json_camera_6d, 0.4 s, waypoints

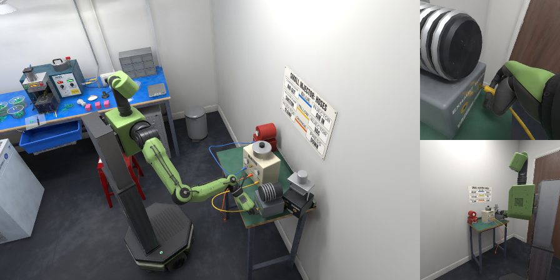R 253 395 1498, 51 68 53, 30 44 -85, 4, tips 19 33 107, 18 58 107, 7 45 63, -10 43 56. Base. Camera 2131, -7 -76 -65
{"arm": {"position": [0.253, 0.395, 1.498], "rotation": [0.804, -0.594, -0.021, 0.299, 0.436, -0.849], "gripper": 0.004, "thumb": [0.019, 0.033, 0.107], "index": [0.018, 0.058, 0.107], "middle": [0.007, 0.045, 0.063], "ring": [-0.010, 0.043, 0.056]}, "base": [0.000, 0.000, 0.000]}

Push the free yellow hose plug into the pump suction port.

{"arm": {"position": [0.260, 0.393, 1.500], "rotation": [0.792, -0.609, -0.034, 0.305, 0.445, -0.842], "gripper": 0.000, "thumb": [0.020, 0.042, 0.102], "index": [0.021, 0.048, 0.102], "middle": [0.007, 0.045, 0.063], "ring": [-0.010, 0.043, 0.055]}, "base": [0.000, 0.000, 0.000]}
